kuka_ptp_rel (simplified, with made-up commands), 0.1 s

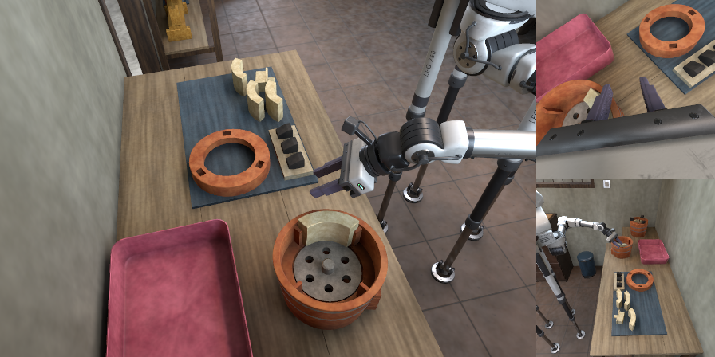R joints -71 96 88 122 78 39 9, 738 -71 202, 43 -63 -65, -83 -55 -1, 46. Torso joints 594. Base. Camera 1158 250 834, -43 -49 -76, -71 70 -5

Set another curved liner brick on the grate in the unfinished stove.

PTP_REL {A1 1.79, A2 0.06, A3 0.12, A4 1.16, A5 0.05, A6 0.06, A7 0.17}
